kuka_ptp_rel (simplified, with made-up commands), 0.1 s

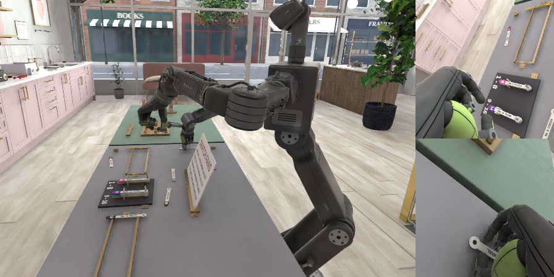R joints 64 14 -88 61 34 -87 115, 585 -152 -4, 1 0 -100, 52 -85 0, 8, tips 18 30 107, 18 63 108, 6 43 74, -10 41 66, -21 39 60. L joints 78 89 -69 120 81 -63 22, 428 371 266, 1 0 -100, -98 20 -1, 8, tips 17 -30 107, 18 -64 108, 7 -43 74, -10 -40 66, -22 -39 60. Torso joints 461. Base. Camera -92 1165 561, 36 -88 -32, -92 -38 2

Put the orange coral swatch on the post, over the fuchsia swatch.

R: GRIP(2.9)
R: SET_thumb({thumb_x -0.1, thumb_y 5.9, thumb_z -1.0})
R: SET_index({index_x 0.1, index_y -4.9, index_z -0.2})
L: GRIP(8.4)
